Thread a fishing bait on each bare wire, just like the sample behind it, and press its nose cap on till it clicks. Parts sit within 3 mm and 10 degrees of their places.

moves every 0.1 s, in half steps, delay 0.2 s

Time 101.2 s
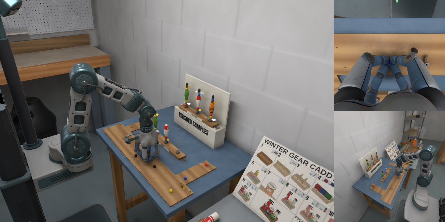C528 R481688485500600500517500599010t500486658i515500658m500515658r484500658e427580464

Rt500503498i495500497m500495497r504500497
Rt500506496i491500495m500491495r508500495
R500506500
Rt500505497i492500496
hold
hold
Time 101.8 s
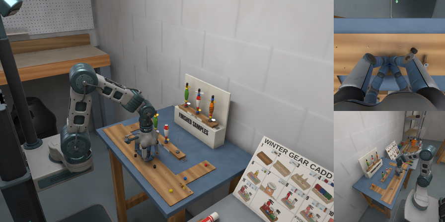C528 R481689485500600500517500599007t500488657i513500657m500514657r486500657e427580464

R500498500
R500488500
R502464502
R505440508
R515420521
R526408534
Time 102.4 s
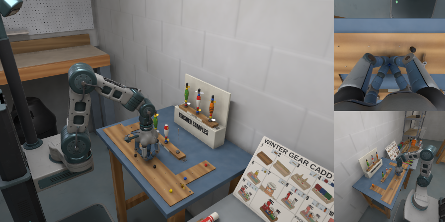C528 R481681486500600500517500599007t500488657i513500657m500514657r486500657e424579463

R535410549
R540416561
R545422567
R549426572e549510540
R551430574
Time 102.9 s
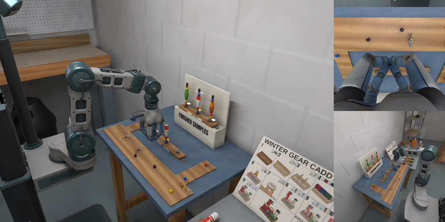C528 R489660497500600500517500599007t500488657i513500657m500514657r486500657e427579468

R551436572
R545450565
R534464553
R520480530
R509494513
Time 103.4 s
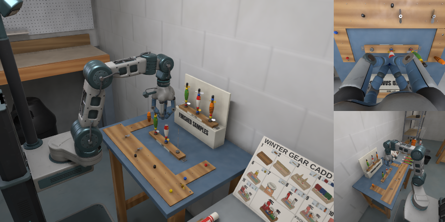C528 R502644515500600500517500599007t500488657i513500657m500514657r486500657e440582481

R504500504
hold
hold
hold
R498520500
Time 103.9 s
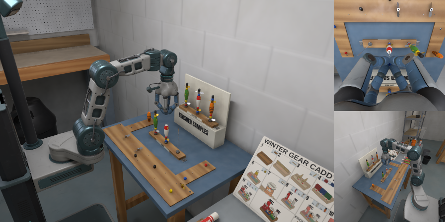C528 R504642518500600500517500599007t500488657i513500657m500514657r486500657e441583482

R498540500
R498538500
R500526500
R500520500
R500522500
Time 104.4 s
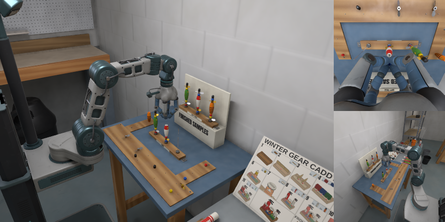C528 R503650518500600500517500599007t500488657i513500657m500514657r486500657e441583482

R500530500
R500538500
R500532500
R500518500
hold
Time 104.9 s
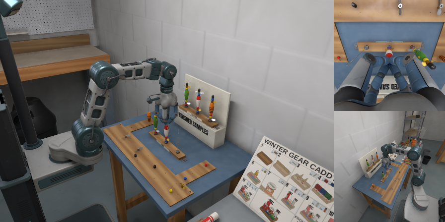C528 R503657518500600500517500599007t500488657i513500657m500514657r486500657e442583482

Rt500504499
hold
hold
Rt500503498i494500497m500494497r506500497
R500496500t500501499i498500499m500498499r502500499
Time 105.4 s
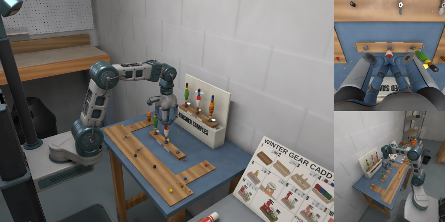C528 R503658518500600500517500599007t500488658i513500657m500514657r486500657e442583482

R500484500t500499500i501500500m500501500r499500500
R496470500t500497500i503500500m500503500r497500500
R484458505500498500500t500495500i505500500m500505500r495500500
R465456510500494500500t500492500i507500500m500506500r493500500
R435472517500490500500t500494500i505500500m500504500r496500500
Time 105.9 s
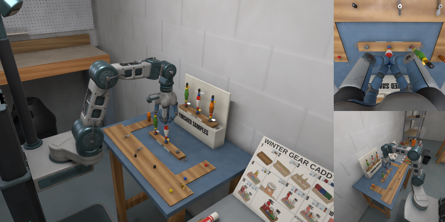C528 R501651519500600500516500599016t500483658i517500658m500518658r482500657e440582481

R408492523500486500500t500497500
R396510527500484502500
R396524529500482502500
R398538529500482502500
R400546527500482502500
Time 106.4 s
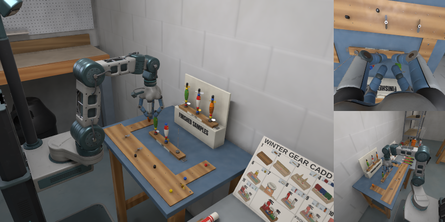C528 R476652525501600500502500600023t500479658i521500658m500521658r479500657e426579475

R404556525500482502500
R412562526500482502500
R422562522500482502500
R435558517500484502500
R457542511502490502500
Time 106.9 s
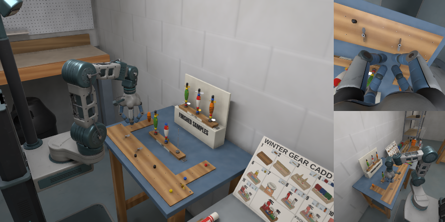C528 R453668532501600499485501599023t500479658i521500658m500521658r479500657e421578472

R477524506
R492510501
R498504500500498500500
hold
hold
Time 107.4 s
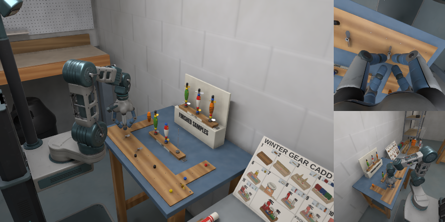C528 R448673533500600500482500598023t500479658i521500658m500521658r479500657e422578472

R500510500500498500500
R500524500500494500500
R500538502500488500500
R500548500500482500500
R502552500500484500500
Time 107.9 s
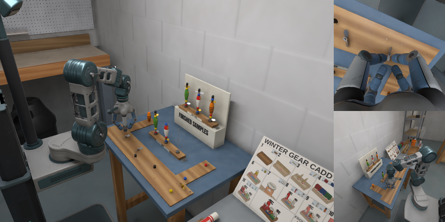C528 R448679533500600500475500597023t500479658i521500658m500521658r479500657e423578475

R500550500500490500500
R500538500500494500500
R500522500t500505500i495500500m500495500r505500500
R500510498
R500504498t500505500i495500500m500495500r505500500
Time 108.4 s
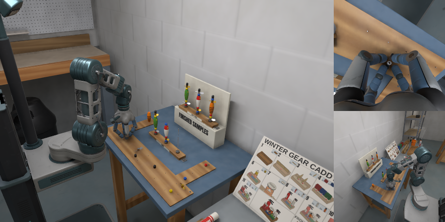C528 R448689533500600500468500595021t500480658i520500658m500520657r480500657e425579481

Rt500505500i495500500m500495500r505500500
Rt500505500i495500500m500495500r505500500
Rt500505500i495500500m500495500r505500500
R500506500t500500499i494500500m500500499r505500500
Rt500503498i496500498m500495498r504500498
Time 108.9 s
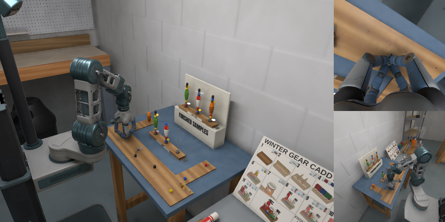C528 R448688533500600500468500595009t500486658i514500658m500514658r486500658e425579481

Rt500507496i492500495m500491495r508500495
Rt500507497i492500495
hold
R500504500
R500498500
R500488500500502500500
R504464498500504500500
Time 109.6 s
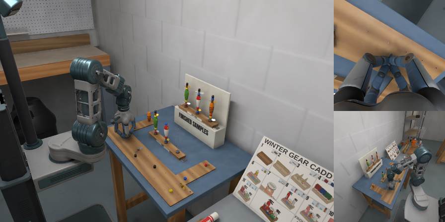C528 R448688533500600500468500595007t500487657i513500657m500513657r487500657e425579481

R512442497500508500500
R531424492500514500500
R551416486500518500500
R570418481500520500500
R582426478500522500500
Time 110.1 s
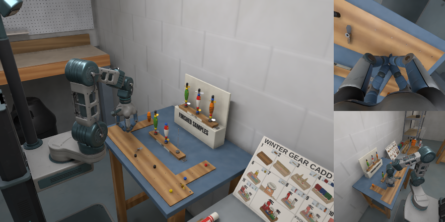C528 R456670531500600501479500598007t500487657i513500657m500513657r487500657e422578473

R588434476498522500500
R592438475498522500500e527504512
R594442475500522500500
R596446473500522500500
R598448477498522498500
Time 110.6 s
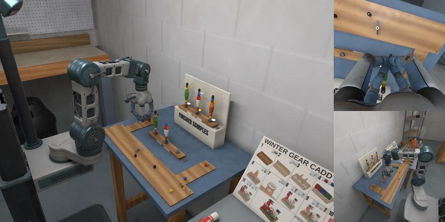C528 R478654525500600500497500600007t500487657i513500657m500513657r487500657e427579475

R596452477498520498500
R584460476500518500500
R570472481500516500500
R545486489
R520494497500504498500
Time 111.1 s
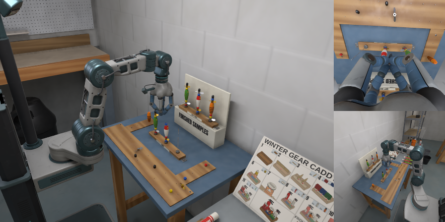C528 R501643519499600500515500599007t500487657i513500657m500513657r487500657e440582481

R506498498
hold
hold
hold
R500520500
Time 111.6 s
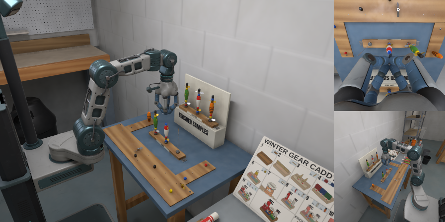C528 R503642518500600500517500599007t500487657i513500657m500513657r487500657e441582482

R500540500
R500540500
R500528500
R500520500
R500520500
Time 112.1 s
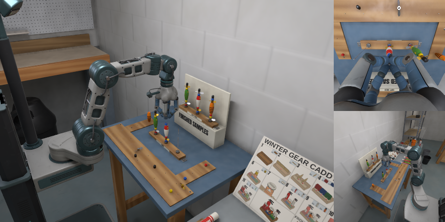C528 R504649518500600500517500599007t500487657i513500657m500513657r487500657e441583482

R500524502
R500526502
R500516500
hold
hold
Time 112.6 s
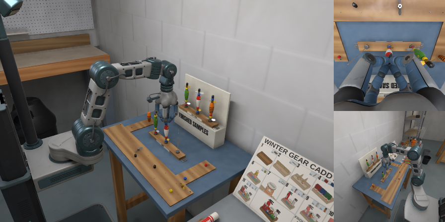C528 R504655518500600500517500599007t500487657i513500657m500513657r487500657e442583482

Rt500504498i494500497m500494497r506500497
R498496500t500501499i498500499m500498499r502500499
R498484498t500499500i501500500m500501500r499500500
R492476495t500497500i503500500m500503500r497500500
R473480482500502500500t500495500i505500500m500505500r495500500
R450492466500504500500t500493500i508500500m500507500r493500500
R429512451500506500500t500495500i506500500m500506499r494500499
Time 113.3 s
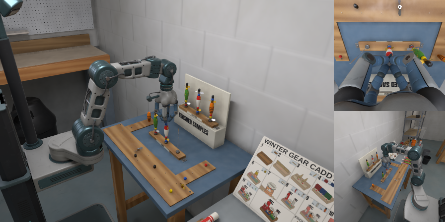C528 R501651517500600500517500599014t500484657i515500658m500517658r483500658e439582480

R418530444500508502500i503500500m500503499r497500499
R416544442500510502500m500500499r499500500
R418550442500510502500m500499500r501500500
R422556446500508502500
R427560451500508502500
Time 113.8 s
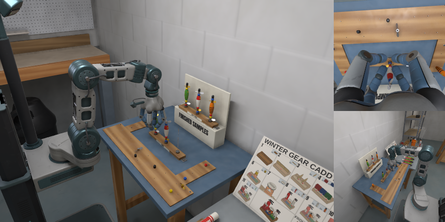C528 R483659504501600500524500597024t500479657i521500658m500522657r478500657e420578466

R441554460500508500500
R456542469500506500500
R475526482
R490512493
R498504498500500502500
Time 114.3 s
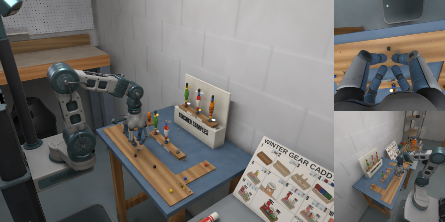C528 R467672493501600500530500595023t500479657i521500658m500521657r479500657e410578458

hold
hold
hold
R500508500
R500520500
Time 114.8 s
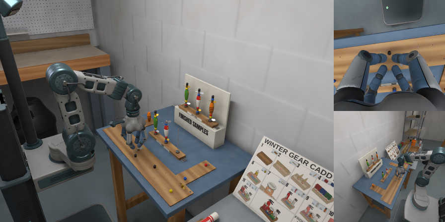C528 R466673492500600500530500595023t500479657i521500658m500521657r479500657e410578458

R500538500
R500552500
R498554500
R500548500
R500534500
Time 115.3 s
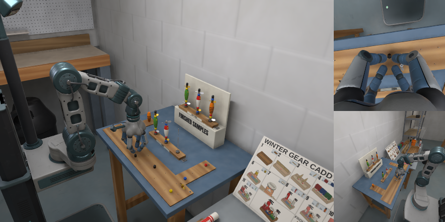C528 R466682492500600500530500595023t500479657i521500658m500521657r479500657e415578461

R500520500t500505500i495500500m500496500r504500500
R500508500
R500504500t500505500i495500500m500496500r505500500
Rt500505500i495500500m500496500r505500500
Rt500505500i495500500m500496500r505500500
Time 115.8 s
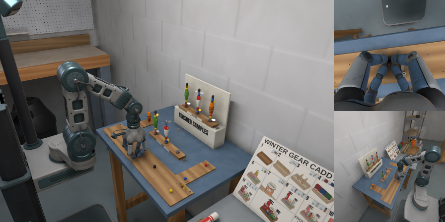C528 R466689492500600500530500595016t500483657i517500658m500518657r482500657e418578463

Rt500505500i495500500m500496500r505500500
Rt500501499i499500499m500499499r501500499
Rt500503498i494500497m500495497r506500497
Rt500505496i492500495m500492495r508500495
Rt500505497m500492496
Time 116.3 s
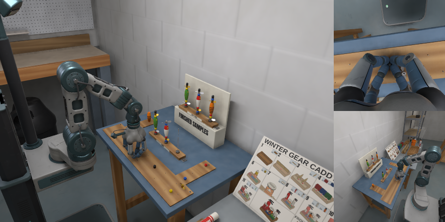C528 R466689492500600500530500595010t500487657i514500658m500515657r486500657e418578463

Rt500504498m500493497
Ri493500497r507500497
R500496500
R500486500
R504464502
R508442505500498500500
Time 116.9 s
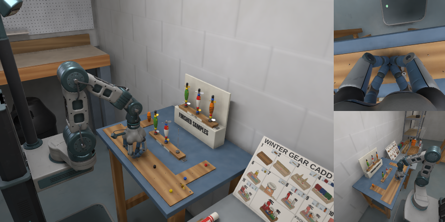C528 R466688492500600500530500595008t500487657i514500657m500515657r486500657e417578462

R523422516500496500500e487500485
R538410527500494500500
R552412536500492500500
R565420547500492502500
R571426551498492502500
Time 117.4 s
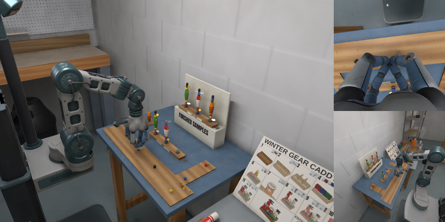C528 R472669496501600501527499596008t500487657i514500657m500515657r486500657e415578461

R574432551498494500500
R576436554500494500500
R576438554500494500500
R572446551500492498500
R565456545500494498500
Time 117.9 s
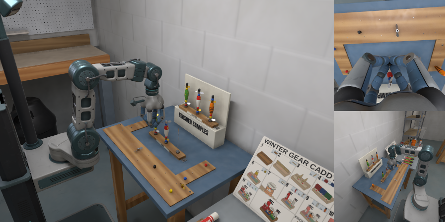C528 R493649511499600500520500598008t500487657i514500657m500515657r486500657e431580474

R546472531500496500500
R527488518
R509496509
hold
R500500502
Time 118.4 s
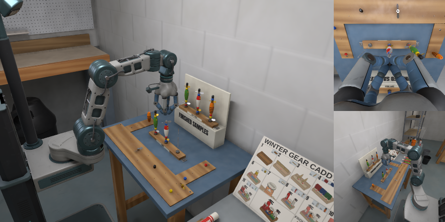C528 R503642518499600500517500599008t500487657i514500657m500515657r486500657e441582482

hold
R500504500
R500520500
R500536500
R500538498
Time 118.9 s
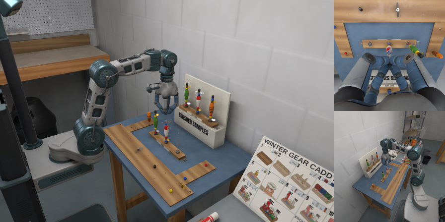C528 R503643518500600500517500599008t500487657i514500657m500515657r486500657e441582482

R500528498
R500520500
R500518500
R500516500
R500514500
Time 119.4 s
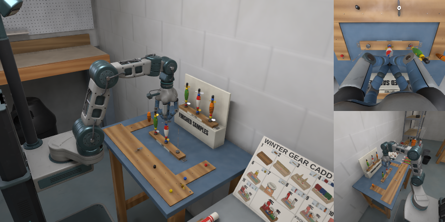C528 R504651518500600500517500599008t500487657i514500657m500515657r486500657e441583482

R500512500
R500516500
hold
hold
R500506500
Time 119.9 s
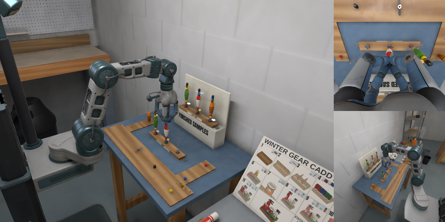C528 R503653518500600500517499599008t500487657i513500657m500514657r487500657e441583482

R500500500
R500498500
R500496500
R500496502
R500496502
hold
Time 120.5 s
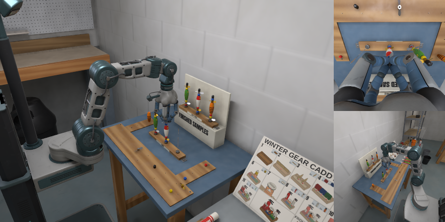C528 R503652518500600500517500599009t500487657i514500657m500514657r486500657e441583482

hold
R500498500t500502499i496500498m500497498r504500498
Rt500501500i500500499m500501500r500500499
R498488500t500498500i502500500m500502500r498500500
R490478497t500496500i504500500m500504500r496500500
R465484487500496500500t500493500i506500500m500505500r494500500
R438500475500490500500m500504500r495500500
R418520468500488500500
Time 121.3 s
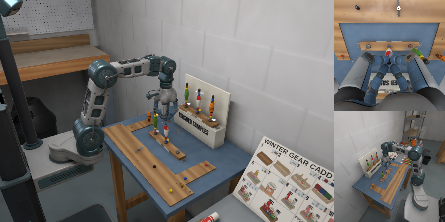C528 R499650516500600500515500599019t500481657i518500657m500519657r479500658e438581480

R410542465500486500500
R412560466500486502500
R418568468500484502500
R430568473500486502500
R441564478500488502500
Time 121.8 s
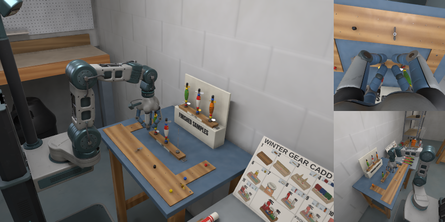C528 R476664507501600500501500600022t500479657i521500657m500520657r479500657e421578467

R461548485500492500500
R479528490500494500500
R490512495
hold
hold
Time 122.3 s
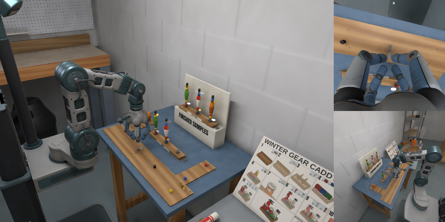C528 R469673504500600500495500600022t500479657i521500657m500520657r479500657e417578463

hold
R500510500
R500522500
R500540502500496500500
R500554502500494500500
R500556500
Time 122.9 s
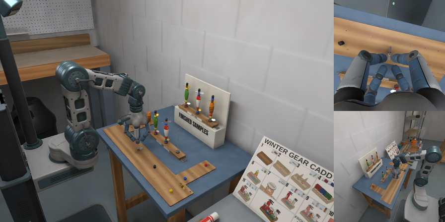C528 R468677505500600500494500600022t500479657i521500657m500520657r479500657e419578465

R500548500500498500500
R500532500
R500520500t500505500i496500500m500496500r504500500
R500510500
Rt500505500i496500500m500496500r504500500
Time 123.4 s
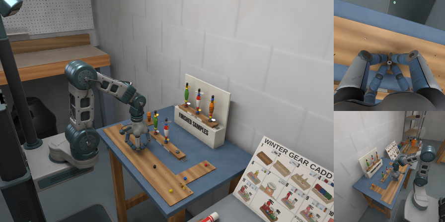C528 R468688505500600500492500600022t500479657i521500657m500520657r479500657e424579470

Rt500505500i496500500m500496500r504500500
R500504502t500505500i496500500m500496500r504500500
Rt500505500i496500500m500496500r504500500
Rt500499500i495500500m500501500r504500500
Ri495500500m500501500r505500500
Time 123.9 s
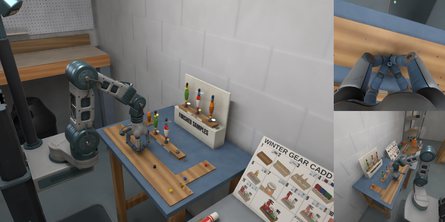C528 R469688504500600500493500600010t500486658i515500657m500515657r486500657e424579470

Ri494500500r499500500
Rt500505498i496500498m500495498r504500498
Rt500508497i492500495m500491496r508500495
Rm500491496r510500495
R500498500
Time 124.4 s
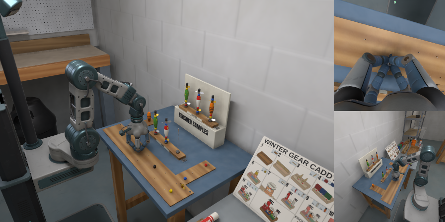C528 R468688504500600500492500600008t500487657i512500658m500514657r486500658e424579470

R500488500t500505498m500493497r508500497
R504464500500502500500i493500496r508500496
R510440499500504500500
R528422496500508500500
R549414493500510500500e499502488
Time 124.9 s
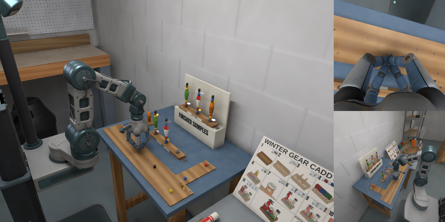C528 R469681504500600500494500600008t500487658i513500657m500514657r487500657e421578467

R567416491500512500500
R579422488500512500500
R589428490500512500500
R593434489498512500500
R593438485498512500500
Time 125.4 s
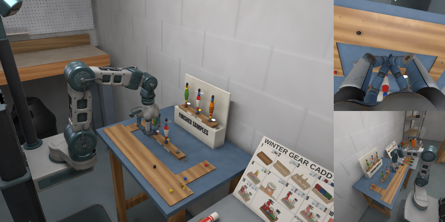C528 R487660502500600501504499600008t500487658i513500657m500514657r487500657e426579468

R595442487500510500500
R593446487500510500500
R587452488500510500500
R569468493500508498500
R546482495500506498500
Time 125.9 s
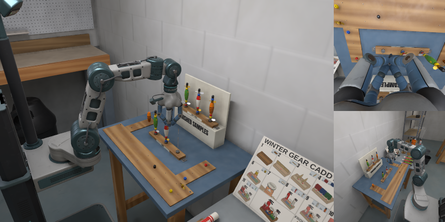C528 R512644499499600500514500599007t500487658i513500657m500514657r487500657e444584475

R522492496
R508496499500502500500i495500498m501494497r506500497
Ri496500498m501494497r505500497
Rm501495498r505500498
Ri495500498m501495498
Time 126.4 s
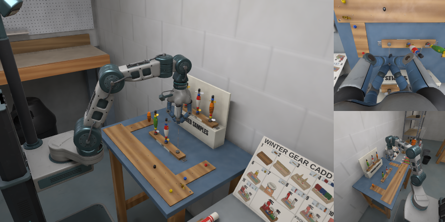C528 R518642498500600500517500599008t500487658i513500657m500514657r487500657e449585478

hold
R500504500m501494497
R500520500e501506492
R500536498e499506492
R500536496
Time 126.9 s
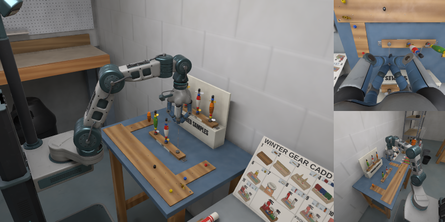C528 R518644498500600500517500599008t500487658i513500658m500514657r487500658e449586477

R500528500
R500522502m501493497r506500497
R500522500
R500534500
R500550500
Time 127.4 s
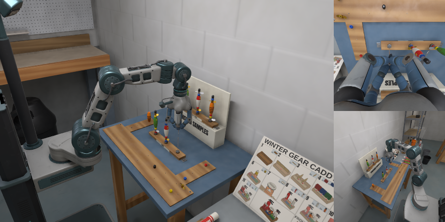C528 R518653498500600500517500599008t500487658i513500658m500514657r487500658e449586476

R500572500
R500586500m501493496
R500582500t500506497i494501497m501492496r507501496
R500566500m501492496
R498540500m501492496
